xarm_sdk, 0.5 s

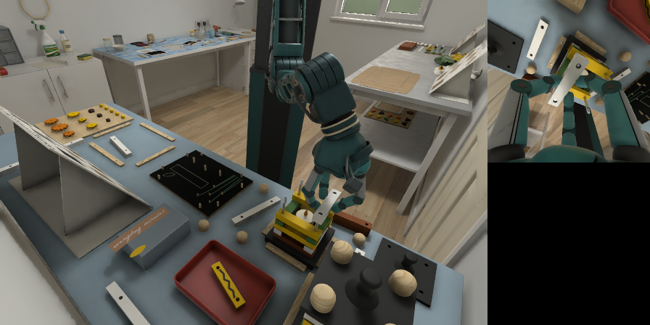R 498 164 143, -1 -2 -100, -41 -91 2, 25, tips 0 -23 152, 17 10 152, -17 10 152. Base. Camera 900 75 501, -80 -16 -58, -23 97 3
arm.set_servo_cartesian([497.6, 163.9, 143.0, 178.8, -0.2, -24.4])
arm.set_gripper_position(144)
arm.move_thumb(0.0, -23.1, 152.1)
arm.move_index(16.8, 9.7, 151.5)
arm.move_middle(-17.3, 10.0, 151.6)
base.move(0.0, 0.0, 0.0)

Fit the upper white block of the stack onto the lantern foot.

arm.set_servo_cartesian([498.5, 164.4, 139.3, 178.8, -0.2, -24.9])
arm.set_gripper_position(59)
arm.move_thumb(0.0, -17.3, 150.1)
arm.move_index(16.6, 6.6, 150.4)
arm.move_middle(-16.7, 6.9, 151.1)
base.move(0.2, 0.0, 0.0)
